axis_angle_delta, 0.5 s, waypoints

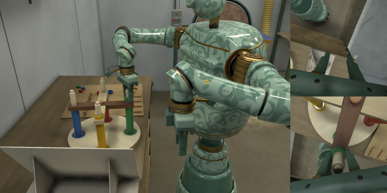R 384 -129 218, 0 0 -100, 20 -98 0, 34. L 378 372 294, -1 1 -100, 31 95 1, 44. Base. Camera 685 926 769, -30 -84 -45, -94 35 -2

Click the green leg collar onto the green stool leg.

right position: 0.0 0.0 -2.4; rotation: 0.37 -0.93 0.01 0.2; gripper: 0.0
left position: 0.0 0.0 0.0; gripper: 4.5
base: 0.0 0.0 0.0
